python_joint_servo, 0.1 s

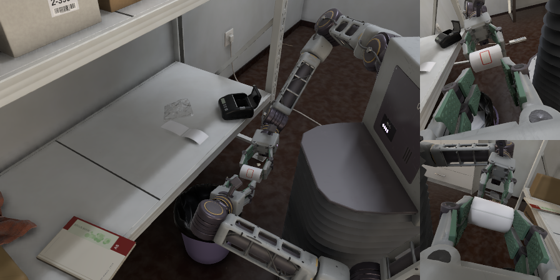R joints 15 83 -65 121 22 30 -152, 403 -183 549, 44 89 -15, 89 -45 -6, 64. L joints 23 3 -26 85 81 -100 105, 453 -91 562, -47 -79 -39, -87 49 6, 46. Torso joints 25. Camera 580 620 1357, -3 -76 -65, -100 5 0
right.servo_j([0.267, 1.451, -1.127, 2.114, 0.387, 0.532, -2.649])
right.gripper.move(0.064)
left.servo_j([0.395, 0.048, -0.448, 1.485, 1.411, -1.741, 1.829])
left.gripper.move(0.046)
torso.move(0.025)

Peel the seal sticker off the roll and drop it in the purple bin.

right.gripper.move(0.053)
left.servo_j([0.383, 0.031, -0.476, 1.489, 1.382, -1.714, 1.835])
left.gripper.move(0.029)
